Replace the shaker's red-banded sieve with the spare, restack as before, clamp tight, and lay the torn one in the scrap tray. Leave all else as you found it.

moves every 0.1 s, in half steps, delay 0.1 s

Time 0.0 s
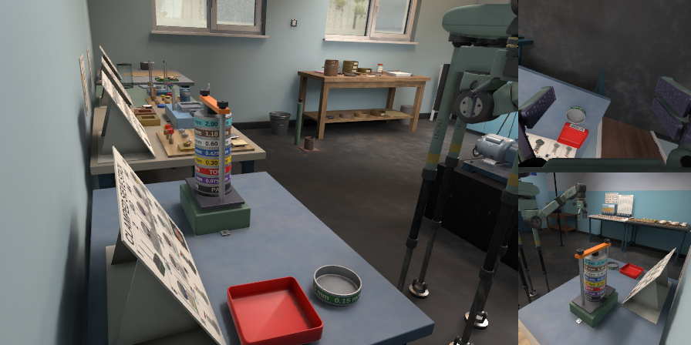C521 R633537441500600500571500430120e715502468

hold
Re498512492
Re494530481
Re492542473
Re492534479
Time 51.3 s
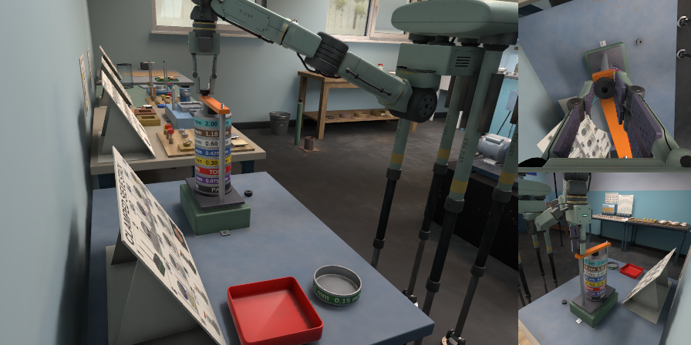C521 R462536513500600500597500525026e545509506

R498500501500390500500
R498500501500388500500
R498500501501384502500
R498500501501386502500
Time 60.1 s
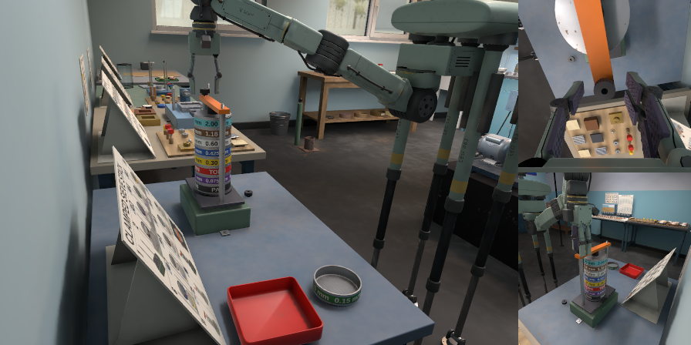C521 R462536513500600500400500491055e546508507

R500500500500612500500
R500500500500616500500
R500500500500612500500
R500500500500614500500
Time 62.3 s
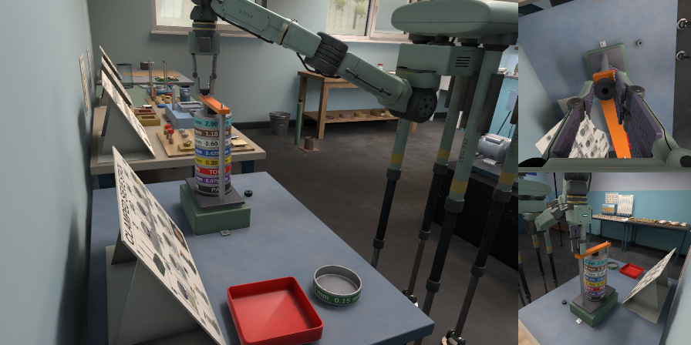C521 R462536513500600500597500525026e545509507

R500500500500388500500
R500500500500388500500
R500500500500386500500
R500500500500386500500
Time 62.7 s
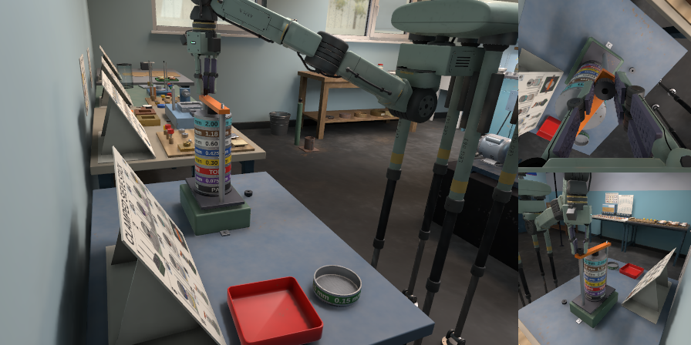C521 R462536513500600500548500588026e545509507

R500500500500386500500
R500500500500388500500
R498500501500388500500
R498500501500386500500
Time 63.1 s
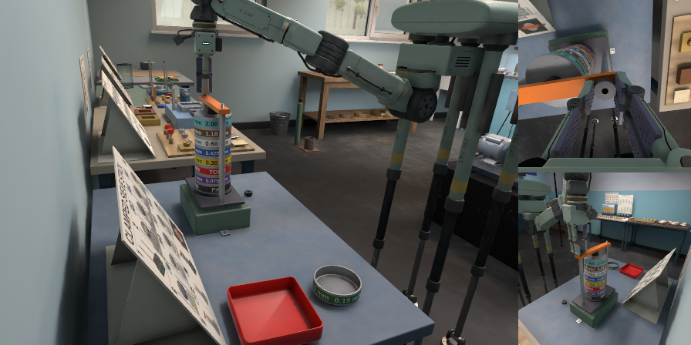C521 R462536513500600500467500594026e546508507

R498500501500384500500
R498500501500386500500
R498500501500386500500
R498500501498388501500
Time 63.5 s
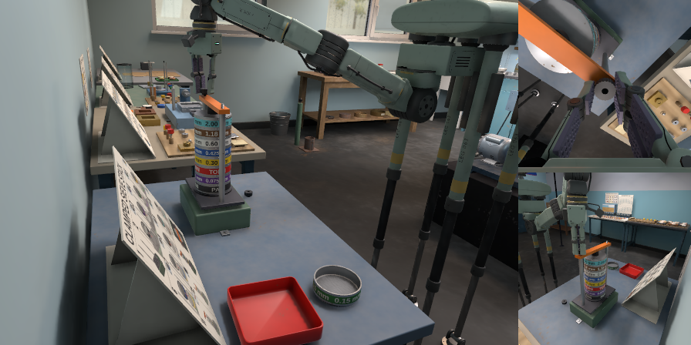C521 R462536513500600500404500529026e546508507

R498500501498386501500
R498500499500386500500
R498502499500386500500
R499502498500388500500
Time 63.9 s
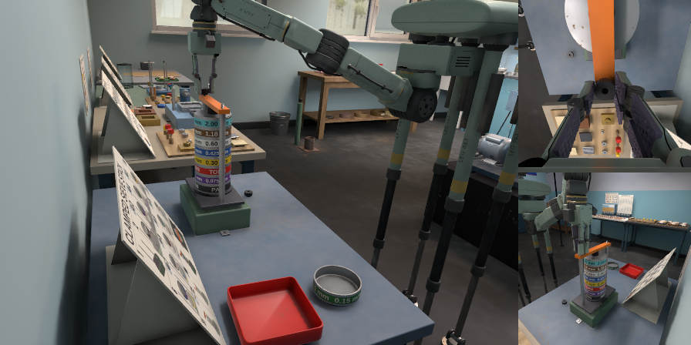C521 R462536513500600500410501457026e546508507

R499502498500400500529
R499502498498476501500
R500500500498560501500
R501500502500600500500
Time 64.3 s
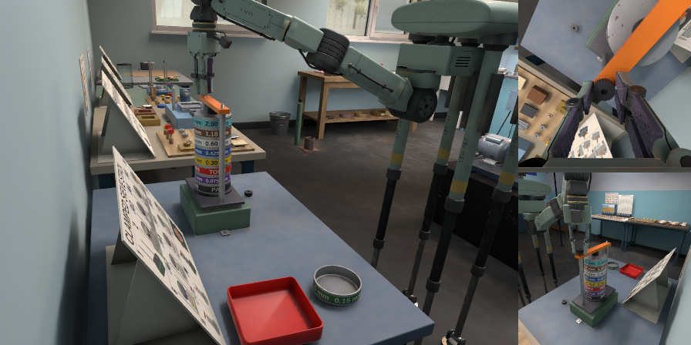C521 R462536513500600500447500415032e546507507

R500500500500608500500
R499500498500608500500
R500500500500606500500
R500500500500606500500
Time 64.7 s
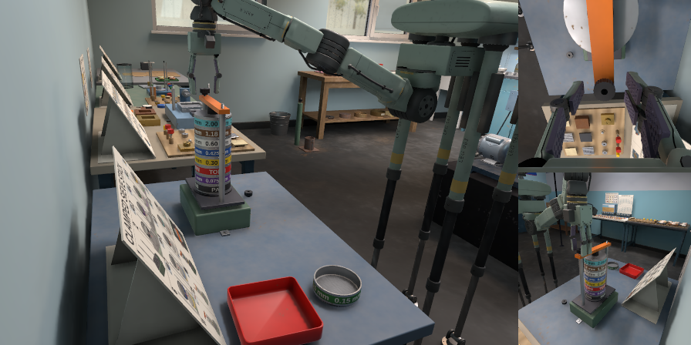C521 R462536513500600500403500476055e546508507

R500500500500608500500
R500500500500608500500
R498500501500610500500
R500500500500610500500
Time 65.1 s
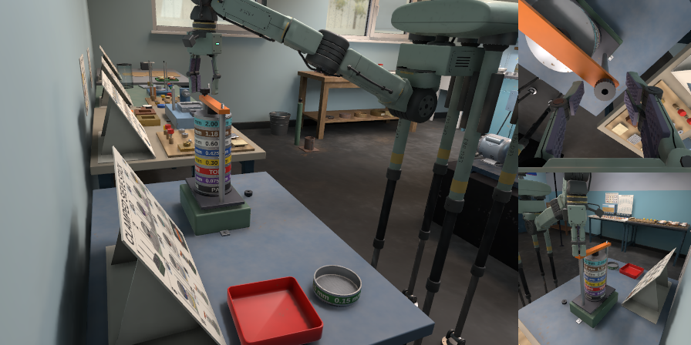C521 R462536513500600500421500561055e546508507

R500500500500608500500
R500500500500608500500
R500500500500610500500
R500500500500610500500
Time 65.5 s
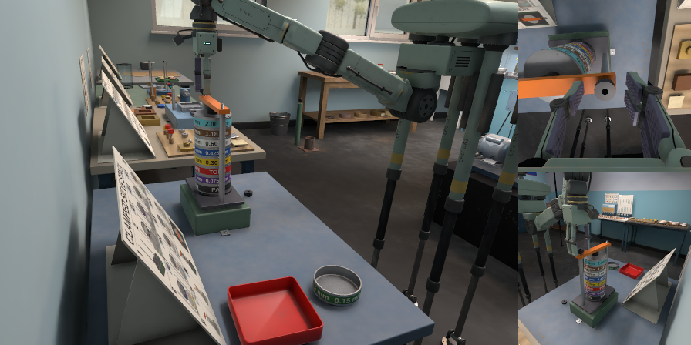C521 R462536513500600500489500599055e546509507

R500500500500608500500
R500500500500608500500
R500500500500608500500
R500500500500610500500
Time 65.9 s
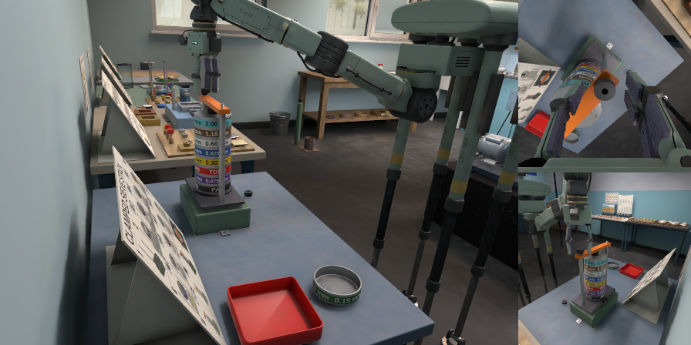C521 R462536513500600500564500577055e545509507

R500500500500608500469
R500500500500610500500
R500500500500600500500
R500500500500562500500
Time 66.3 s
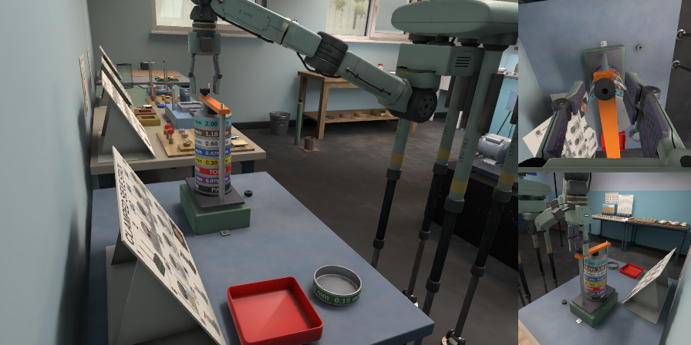C521 R462536513500600500598500517049e545509507

R500500500500522500500
hold
R500500500500500500496
hold
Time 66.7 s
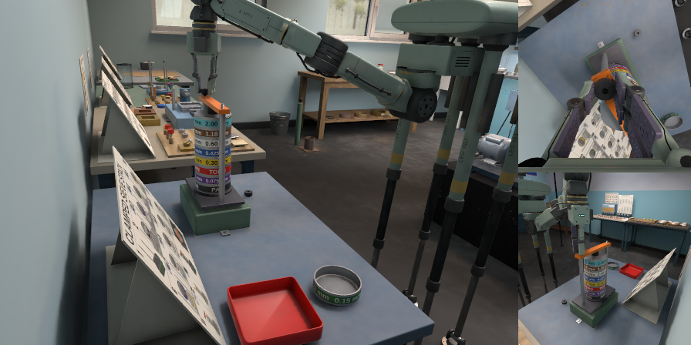C521 R462536513500600500599500490026e545509507

R500500500500492500500
R500500500500454500500
R500500500500412500500
R500500500500392500500
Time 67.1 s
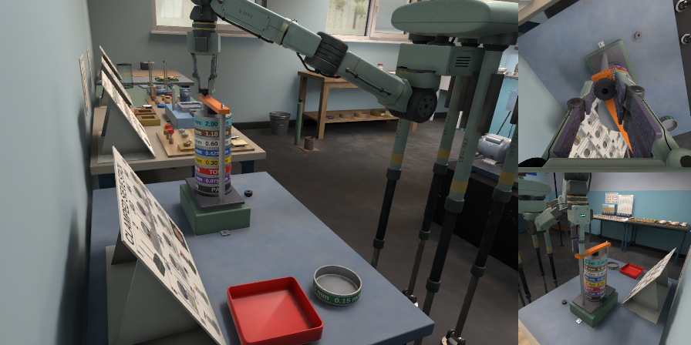C521 R462536513500600500600500503026e545509507

R500500500500390500500
R500500500500390500500
R500500500500388500500
R500500500500388500500
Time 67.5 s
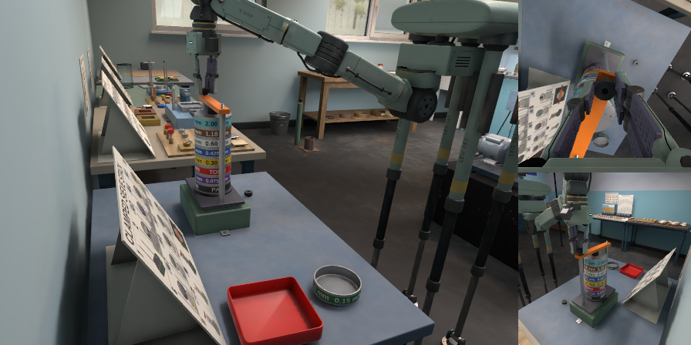C521 R462536513500600500567500574026e545509507

R498500501500390500500
R498500501500388500500
R498500501500388500500
R498500501498390501500
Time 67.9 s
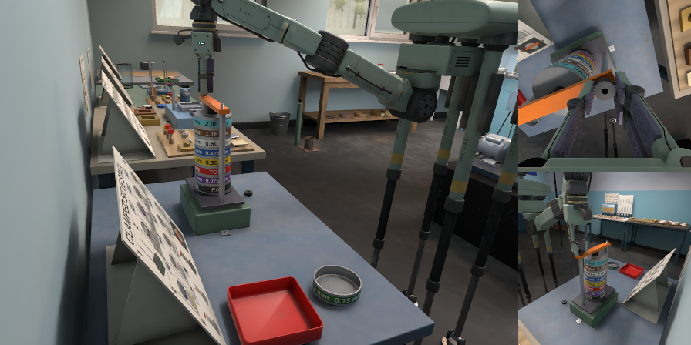C521 R462536513501600500491500600026e545508507

R498500501498390501500
R498500501501388502500
R498500501501388502500
R498500499500388500500
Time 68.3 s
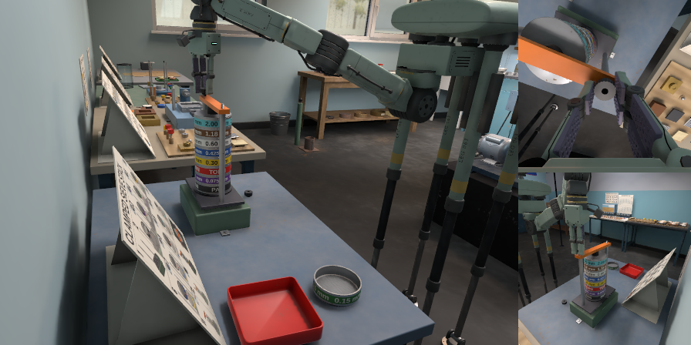C521 R462536513500600500421500562026e546508507

R498500499500388500500
R498500499498388501500
R499500498500388500500
R500500500500388500500
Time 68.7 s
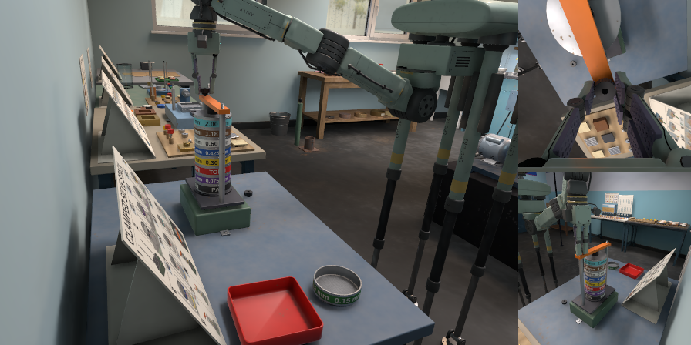C521 R462536513500600500401500484026e546507507

R499498498500394500500
R499490498500436500500
R500480500500476500500
R500482500
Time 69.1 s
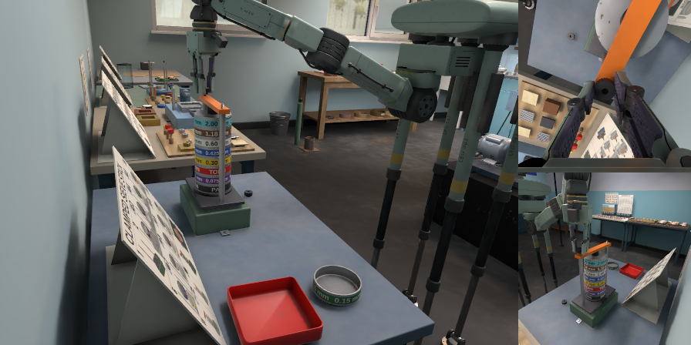C521 R462535513500600500434500425026e546507508

hold
hold
hold
R514500521500508500500e510502470
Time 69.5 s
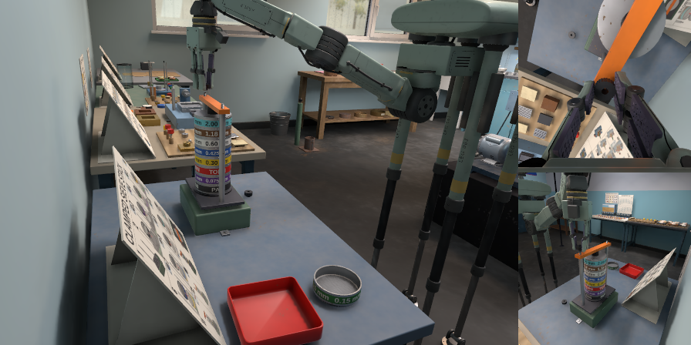C521 R462533513500600500435500424026e546506510

R531500543500518500500
R547500561500528500500
R555506573502534499500
R553518574502538499500
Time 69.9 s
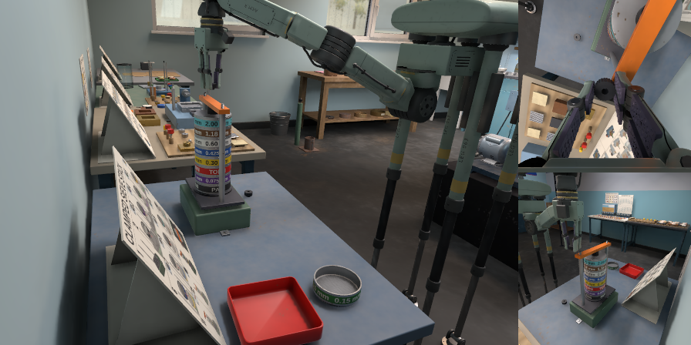C521 R468533521500600500427499432026e550505501

R548534563501540498500
R538552551501540498500
R528566540501538498500
R519584528502540499500
